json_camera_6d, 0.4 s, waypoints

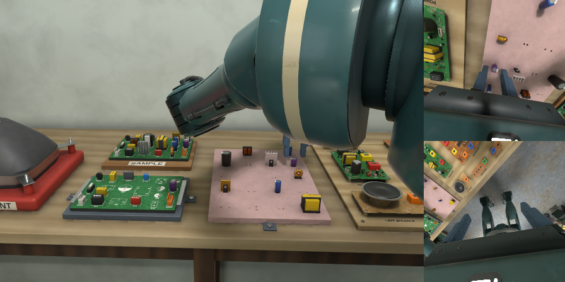R 474 -163 415, 0 93 36, 83 20 -52, 110. L 197 25 855, 0 93 36, -100 -2 5, 28. Base. Camera 372, 0 -93 -36
{"right": {"position": [0.474, -0.163, 0.415], "rotation": [0.555, -0.303, 0.775, 0.832, 0.200, -0.518], "gripper": 0.110}, "left": {"position": [0.197, 0.025, 0.855], "rotation": [-0.049, 0.363, -0.930, -0.999, -0.015, 0.046], "gripper": 0.028}, "base": [0.000, 0.000, 0.000]}

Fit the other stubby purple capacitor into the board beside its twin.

{"right": {"position": [0.473, -0.163, 0.415], "rotation": [0.555, -0.303, 0.775, 0.832, 0.200, -0.518], "gripper": 0.110}, "left": {"position": [0.197, 0.043, 0.862], "rotation": [-0.048, 0.363, -0.931, -0.999, -0.016, 0.046], "gripper": 0.028}, "base": [0.000, 0.000, 0.000]}
